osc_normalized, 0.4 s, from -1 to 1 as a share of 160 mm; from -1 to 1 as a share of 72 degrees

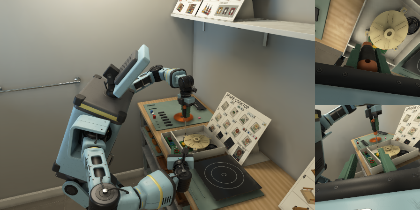R 442 -196 205, 1 100 -1, 100 -1 1, 50. L 501 182 195, 0 0 -100, 55 -84 0, 33. Base. Camera 395 -1115 855, -5 91 -42, 100 3 -4

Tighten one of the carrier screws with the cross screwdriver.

[0.000, 0.000, 0.000, 0.000, 0.000, 0.000, 0.09, -0.017, 0.005, -0.004, -0.005, -0.002, 0.677, 1.00, 0.000, 0.000, 0.000]
